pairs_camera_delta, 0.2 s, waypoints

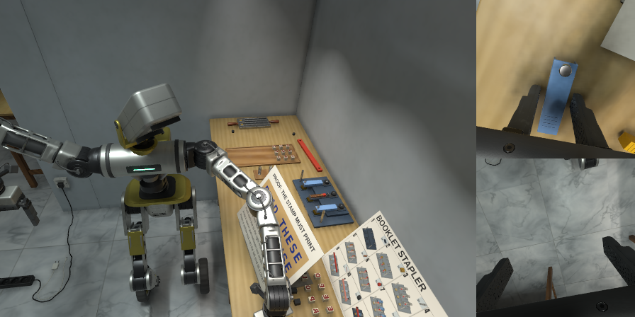R -641 182 826, -3 78 63, 99 -7 14, 110. L 99 541 920, -4 78 63, 91 -23 34, 37. Base. Camera 1009, 4 -78 -63

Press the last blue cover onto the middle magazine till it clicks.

R: position x=+1 y=+1 z=+0 | L: position x=+0 y=+0 z=-1 rotation rx=-0.1 ry=-0.8 rz=-0.5 grip=-7 | base forward=+0 left=+0 turn_left=+0.0
